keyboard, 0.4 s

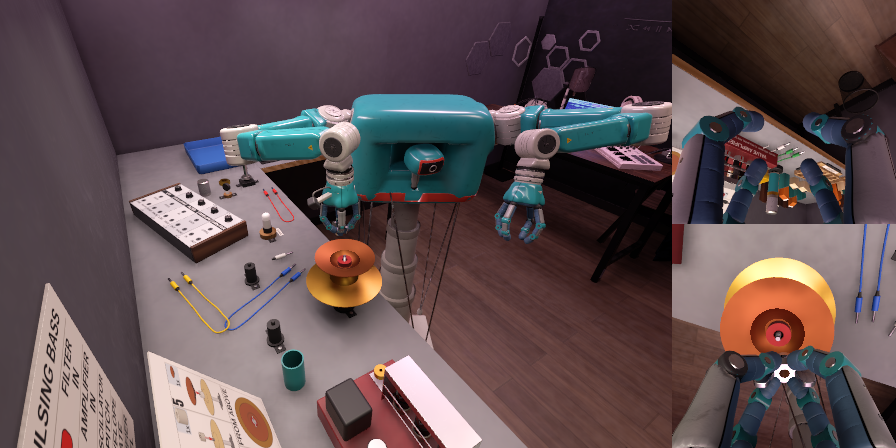R 9 464 690, 1 100 0, -8 0 100, 12, tips 0 -12 123, 13 0 122, 0 13 123, -13 0 123. L 428 479 680, -12 92 -37, 84 29 45, 47, tips 0 30 123, 31 0 124, 0 -30 123, -30 0 123. Base. Camera 725, 0 55 84, 100 0 0

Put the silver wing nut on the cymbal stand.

R> d2 f4 q1 x12 middle 0 0 -1 B -2 0 0.0
